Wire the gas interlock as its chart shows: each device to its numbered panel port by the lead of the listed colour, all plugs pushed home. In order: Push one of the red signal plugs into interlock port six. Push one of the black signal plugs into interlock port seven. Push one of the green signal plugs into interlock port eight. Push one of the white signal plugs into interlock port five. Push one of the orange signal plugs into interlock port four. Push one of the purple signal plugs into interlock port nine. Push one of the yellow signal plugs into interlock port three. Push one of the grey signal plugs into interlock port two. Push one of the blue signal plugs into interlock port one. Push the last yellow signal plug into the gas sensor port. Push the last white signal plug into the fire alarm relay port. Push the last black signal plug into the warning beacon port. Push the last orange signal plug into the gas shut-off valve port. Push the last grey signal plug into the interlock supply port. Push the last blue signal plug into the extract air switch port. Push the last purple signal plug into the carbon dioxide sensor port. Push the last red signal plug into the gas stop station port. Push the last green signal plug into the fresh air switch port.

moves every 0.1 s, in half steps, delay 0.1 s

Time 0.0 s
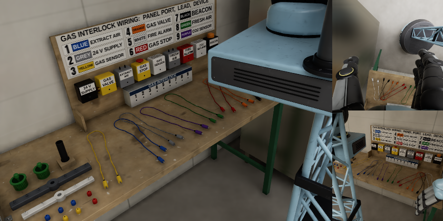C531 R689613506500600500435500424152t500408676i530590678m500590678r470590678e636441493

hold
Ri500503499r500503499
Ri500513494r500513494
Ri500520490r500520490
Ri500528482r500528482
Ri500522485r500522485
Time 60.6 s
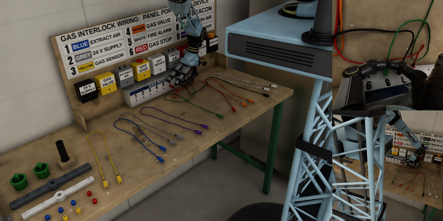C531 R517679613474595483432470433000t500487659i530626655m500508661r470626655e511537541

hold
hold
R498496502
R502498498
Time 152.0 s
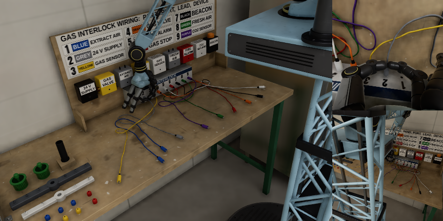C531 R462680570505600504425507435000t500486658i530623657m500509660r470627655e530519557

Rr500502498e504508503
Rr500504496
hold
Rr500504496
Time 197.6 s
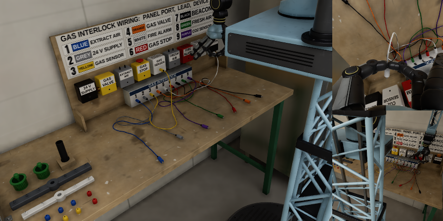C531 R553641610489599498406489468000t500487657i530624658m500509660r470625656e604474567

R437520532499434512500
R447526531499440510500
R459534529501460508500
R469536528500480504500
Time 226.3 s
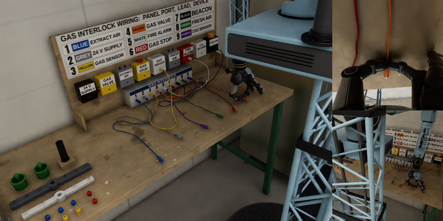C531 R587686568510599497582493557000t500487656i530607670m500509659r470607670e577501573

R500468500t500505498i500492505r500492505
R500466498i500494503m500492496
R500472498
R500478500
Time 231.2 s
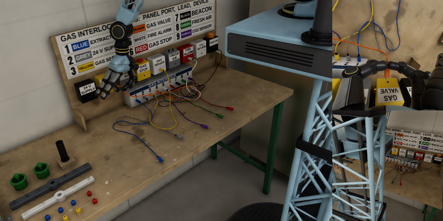C531 R438647538485599491431484429000t500487657i530626656m500509659r470616664e515482535

R481520510
R489512509
R493508507
R495506505
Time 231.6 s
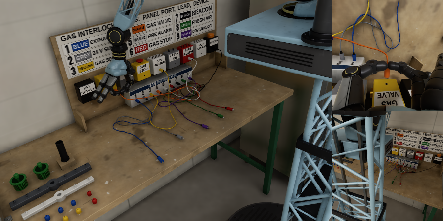C531 R434652540485598491431483430000t500487657i530626656m500509659r470616664e512489536

R496504502
hold
hold
R500500500
hold
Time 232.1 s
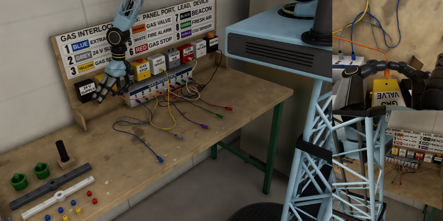C531 R433652540484598492431483430000t500487657i530626656m500509659r470616664e512490536

hold
R495502505
R489502511
R482504516
R478504521
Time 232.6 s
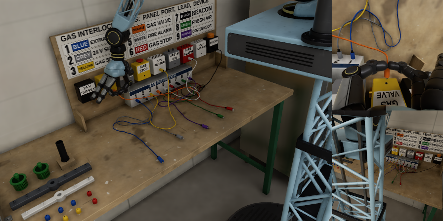C531 R431653542484598492431483430000t500487657i530626656m500509659r470616664e512493536

R480506519
R486506514
R491504507
R493502505
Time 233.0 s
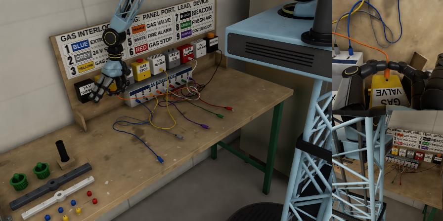C531 R428654545484598491431483430000t500487657i530626656m500509659r470616664e511496537

R493504505
R493504505
hold
R496498502
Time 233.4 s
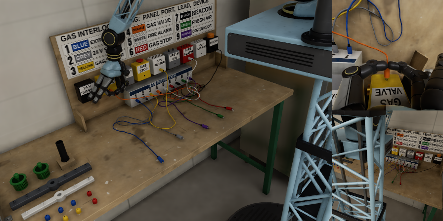C531 R426655546484598492431483430000t500487657i530626656m500509659r470616664e511498537

R498498502
hold
hold
R498492500
R496484500
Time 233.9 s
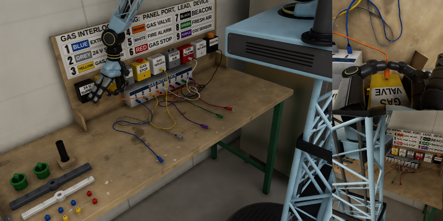C531 R426655546484598492431483430000t500487657i530626656m500509659r470616664e511498537

R496482498
R496484500
R494488503r500505496
R495490507
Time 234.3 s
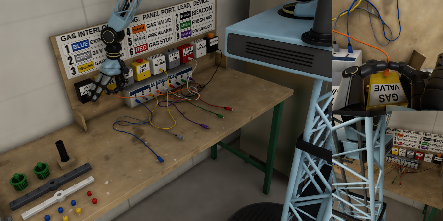C531 R426652545484598492431483430000t500487657i530626656m500509659r470616664e511496537

R493494509
R492494513r500504496
R488496516r500504496
R488494516r500504496
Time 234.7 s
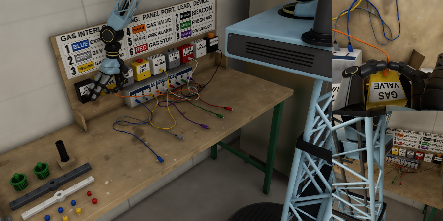C531 R426652546485598491431483430000t500487658i530626656m500509659r470621661e511496537

R492496515
hold
hold
R498496504
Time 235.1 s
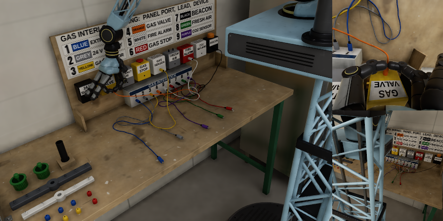C531 R425652547485598491431483430000t500487658i530626656m500509659r470620661e511497537

R502496500
R504498500
hold
R502498498
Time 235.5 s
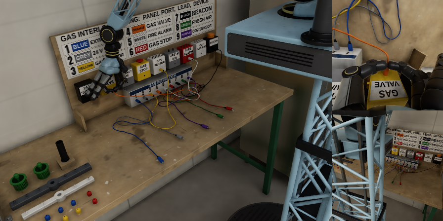C531 R425652547484598492431483430000t500487658i530626656m500509659r470620661e511496537

R500498498
Rt500499500i500499501m500503501r500503497
Rt500495500m500508501
R500498498t500492500m500510501
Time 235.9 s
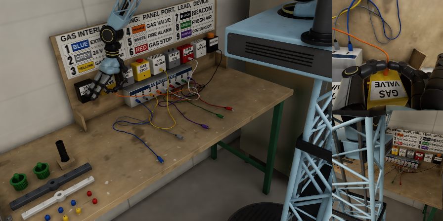C531 R425651547484598492431483430000t500486658i530626656m500509659r470620661e511496537

Rr500503497
Rt500497500m500502500r500503497
Rr500503497
Rt500501500r500503497
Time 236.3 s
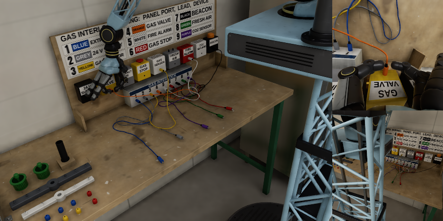C531 R425651546484598492431483430015t500480658i530625657m500518660r470617663e511496537

hold
Rr500505496
hold
R504496500
R511482491r500505496
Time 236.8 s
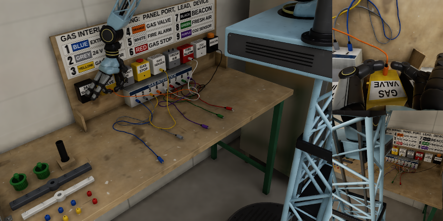C531 R425651546484598492431483430013t500481658i530625657m500517660r470619662e511496537

R520466479500502500500r500505496
R536454465500514498500
R549452456500528498500
R557462453502550498500
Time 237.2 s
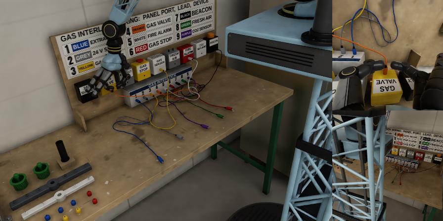C531 R431644541484598493426483435013t500481658i530625657m500517660r470624658e512487535

R559474453502568498500
R561486452502578498500
R565494456502580496500
R571500455502580496500
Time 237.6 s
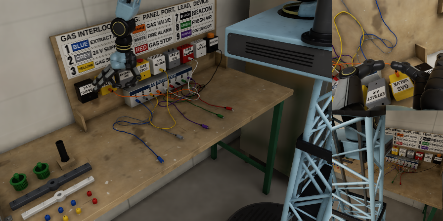C531 R445639531484599503402484486013t500481658i530625657m500517660r470625657e506467513

R573506455502578496500
R575514453501578494500
R573520451501578494500
R573526451501578494500
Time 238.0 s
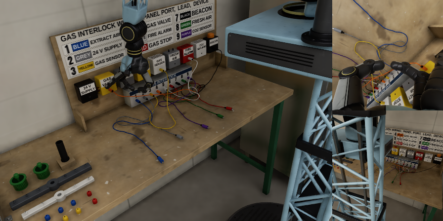C531 R459641523489599510408486536013t500481658i530625657m500517660r470625657e500463497

R575530453500578496500
R573534455500578496500
R571536457500578496500
R567538458497578494500
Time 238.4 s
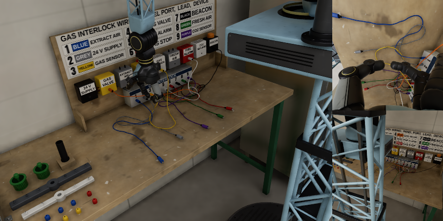C531 R475647513498599513443488581013t500481658i530625657m500517660r470625657e493465483

R568540460498578496500
R562540462498578496500
R558542465498578496500
R548540468498578498500
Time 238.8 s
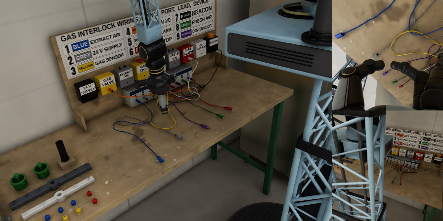C531 R489655505508599510497490600013t500481658i530625657m500517660r470625657e489471480

R545538470496576500500
R535532476496570500500
R528528482498564500500
R516522484498550500500
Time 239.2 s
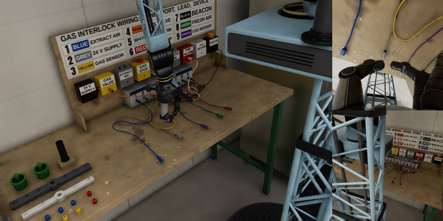C531 R498663499511599503550492587013t500481658i530625657m500517660r470625657e488478487

R511514489498536500500
R506506497498520500500
hold
hold
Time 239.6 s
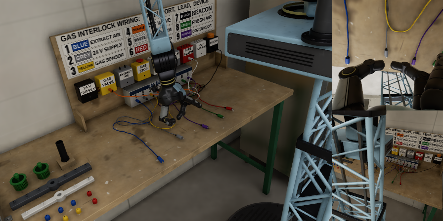C531 R500666497511599499568493573013t500481658i530625657m500517660r470625657e489481494

hold
R498516504
R497532504500498500500
R495552507
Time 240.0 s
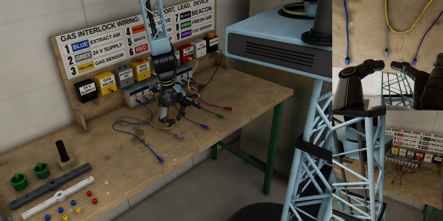C531 R499669497512599499568493573013t500481658i530625657m500517660r470625657e488484495

R493562507500498500500
R497566504500498502500
R496560502500498502500
R498548502
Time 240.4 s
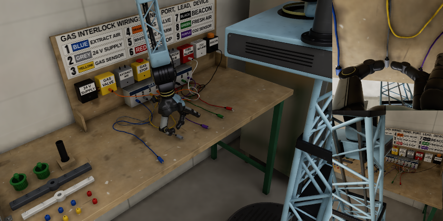C531 R498682499511599499567493574013t500481658i530625657m500517660r470625657e486497501

R500532500
R500518500
R500508502
hold
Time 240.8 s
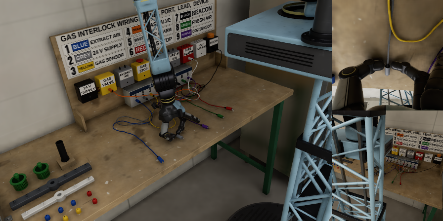C531 R498687499511599499567493574013t500481658i530625657m500517660r470625657e486502502

hold
Rt500502500m500498500
Rt500505500m500495500
Rm500495500
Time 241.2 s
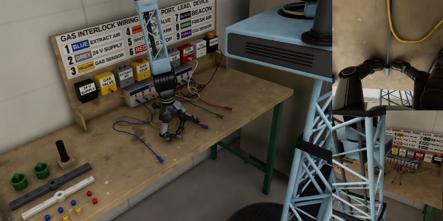C531 R498687499511599499567493574012t500481658i530625657m500516660r470625657e486502503

Rt500504500m500495500
Rt500504500m500495500
Rm500495500
Rt500501499i500499501m500496498r500499501
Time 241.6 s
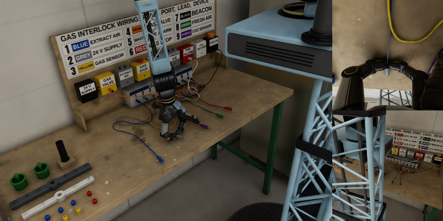C531 R498687499511599499567493574002t500486658i530625657m500511661r470625657e486502503

Rt500507496i500495505m500488493r500495504
Rt500511493i500493506m500481487r500493506
Ri500493506m500481488r500493506
Rt500509495i500492506m500486491r500492506
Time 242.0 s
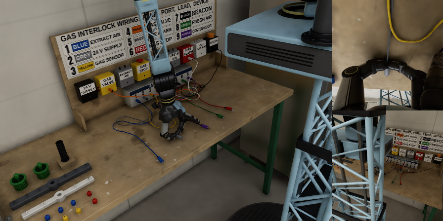C531 R498687499511599499567493574000t500487657i530619662m500509660r470620661e486502503

Rt500506497m500489494r500492506
Rt500504498i500499500m500493497
Rt500503499i500504497m500495498r500496503
Ri500506495r500499500
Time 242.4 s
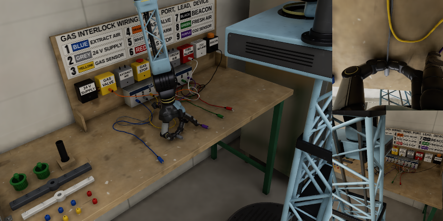C531 R498687499511599500567493574000t500487658i530611668m500509660r470612667e486502503

Ri500507495r500502498
R500500500
R500494500i500506495r500504497
R500488500
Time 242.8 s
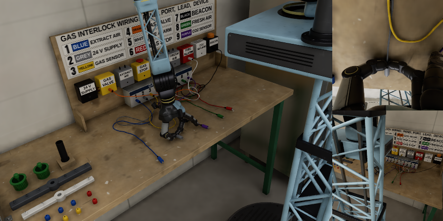C531 R498687499511599499567493574000t500486658i530616665m500510660r470613666e486502503

R500480500r500502499
R502472500r500502499
R500466500
R500468500i500505496
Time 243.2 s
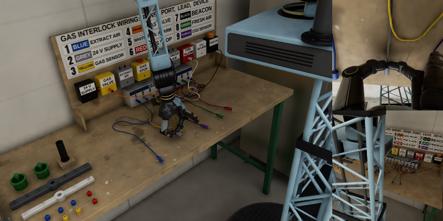C531 R498682499511599499567493574000t500486658i530615665m500510660r470616664e487498502

R500474500
R502482500
hold
hold
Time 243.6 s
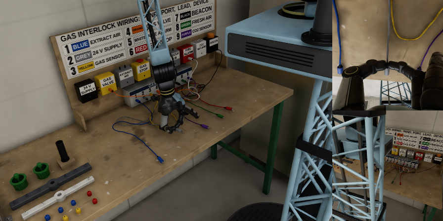C531 R498677499511599499567493574000t500486658i530618663m500510660r470616664e487493500

R500500500
hold
Ri500504496r500507494
Rr500510491
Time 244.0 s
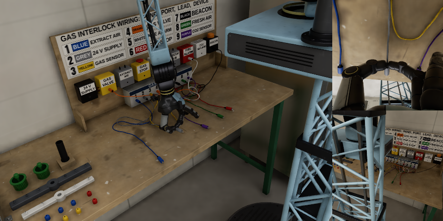C531 R498677499511599499567493574000t500486658i530618663m500510660r470616664e487492500

hold
hold
Ri500505496r500502499
Ri500505496
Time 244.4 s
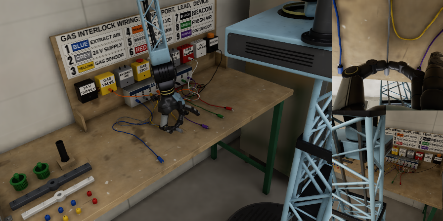C531 R498677499511599499567493574000t500486658i530617664m500510660r470626656e487492500

hold
hold
hold
hold
R496488500500486500500
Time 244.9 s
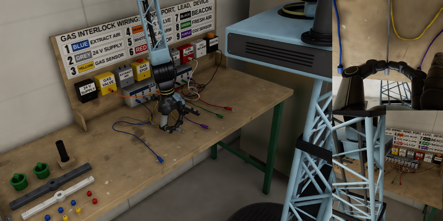C531 R498677499511599499567493574000t500486658i530621660m500510660r470626656e487492500

R492474501502472500500
R484460502502458500500
R476454503502446500500
R465446506502434500500
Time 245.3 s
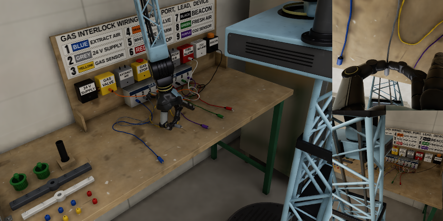C531 R496671499511599503548493588000t500486658i530621660m500510660r470626656e486488493

R455442508504428500500
R444442507504426500500
R438444508504426500500
R431448512504428500500
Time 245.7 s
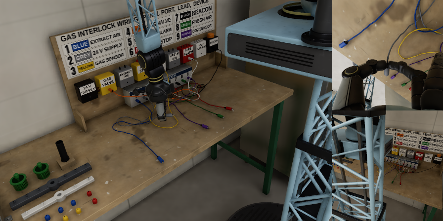C531 R485659501507599510497491600000t500486658i530621660m500510660r470626656e486477478

R427452513504428500500
R421454514502426502500
R419458514502426502500
R418464518502428502500
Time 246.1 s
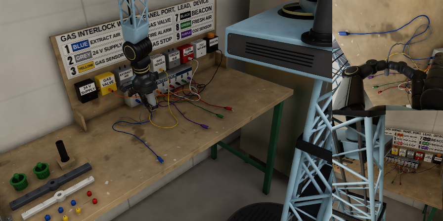C531 R466648504499599514440489579000t500486658i530621660m500510660r470626656e489468470

R416468518502428504500
R414472519500426504500
R414476521498426502500
R418484524498428502500
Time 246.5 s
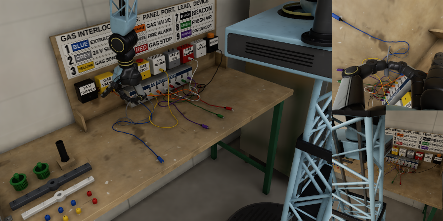C531 R450643507492599512410487542000t500486658i530621660m500510660r470626656e491466474

R418490524498428504500
R422496524498426504500
R427500527498426504500
R431506529497428504500
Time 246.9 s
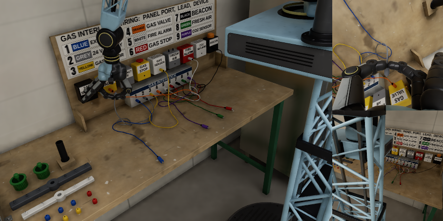C531 R433641511486599506402486489000t500486658i530621660m500510660r470626656e494468490

R437514528494428503500e523556606
R445520529496430502500e524564600
R455524528496438502500e523568592
R463530529496458502500e514566569
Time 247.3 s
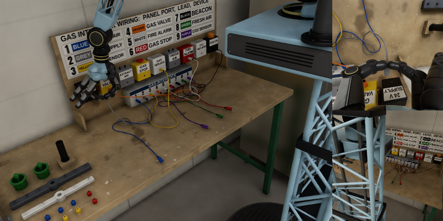C531 R420644517484599496421485441000t500486658i530621660m500510660r470626656e498479510

R471534528496478502500
R478530521498492502500
R484518514
R489512507
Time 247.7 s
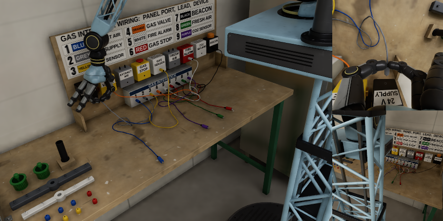C531 R414650522485598492431483429000t500486658i530621660m500510660r470626656e499492521

R491508505
R494506503
R496504502
hold
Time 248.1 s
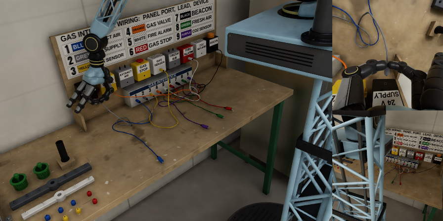C531 R412652523484598492431483430000t500486658i530621660m500510660r470626656e498495521

hold
hold
R495498507
R490496513
R484494520
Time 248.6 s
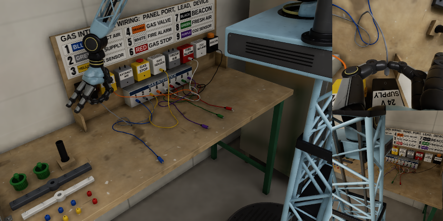C531 R412652524484598492431483430000t500486658i530621660m500510660r470626656e498495521

R481494525
R483496522
R486502516
R489504509
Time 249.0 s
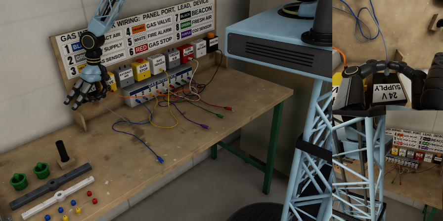C531 R408651529484598492431483430000t500486658i530621660m500510660r470626656e498499523

R493504507
R495504507
R495504507
R495502505
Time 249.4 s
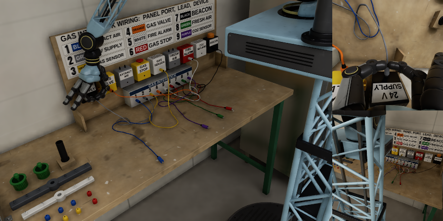C531 R406652530484598492431483430000t500486658i530621660m500510660r470626656e498501523

hold
hold
R498498504
hold
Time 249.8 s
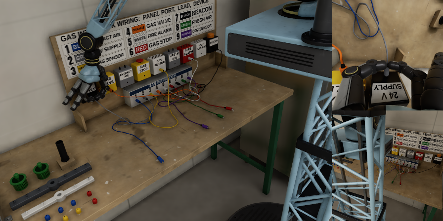C531 R406652530484598492431483430000t500486658i530621660m500510660r470626656e498502523

R498500504
R498500502
R496498500
R496498498
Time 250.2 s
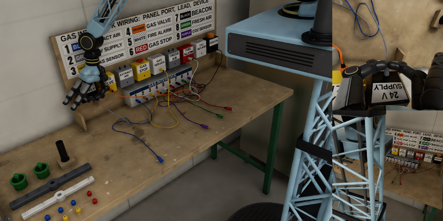C531 R406652530484598492431483430000t500486658i530621660m500510660r470626656e498502523

R494496499
Ri500504496
R494496503
R495498505i500504496
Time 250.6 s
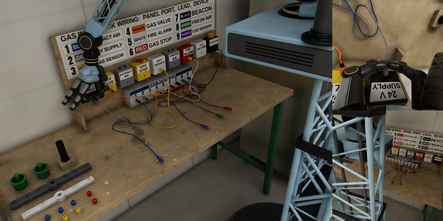C531 R405652529484598492431483430000t500486658i530622659m500509660r470626656e498502523

R491498509i500504496
R489496511
R488496516
R488496516
